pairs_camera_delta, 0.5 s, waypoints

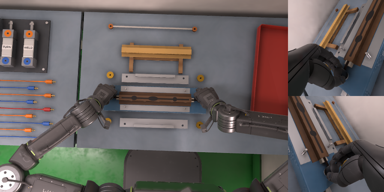R 214 15 1178, 0 11 99, -47 -88 10, 13, tips 13 25 104, 20 50 105, 6 52 105, -8 34 52, -17 33 47. L -130 3 1180, 1 11 99, -53 85 -9, 13, tips 13 -26 104, 20 -52 105, 6 -52 105, -8 -33 52, -17 -33 47. Base. Camera 1240, 0 -11 -99

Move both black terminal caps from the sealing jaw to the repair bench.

R: position x=+0 y=-1 z=-6 rotation rx=+0.0 ry=+0.2 rz=+0.2 grip=-13 thumb thumb_x=+2 thumb_y=+22 thumb_z=-8 index index_x=-2 index_y=-11 index_z=-3 middle middle_x=-1 middle_y=-12 middle_z=-5 ring ring_x=-1 ring_y=+0 ring_z=-3 little little_x=+0 little_y=+1 little_z=-3 | L: position x=+0 y=-2 z=-6 grip=-13 thumb thumb_x=+2 thumb_y=-23 thumb_z=-9 index index_x=-2 index_y=+12 index_z=-4 middle middle_x=-1 middle_y=+11 middle_z=-5 ring ring_x=+0 ring_y=-1 ring_z=-3 little little_x=+0 little_y=-1 little_z=-4 | base forward=+0 left=+0 turn_left=+0.0
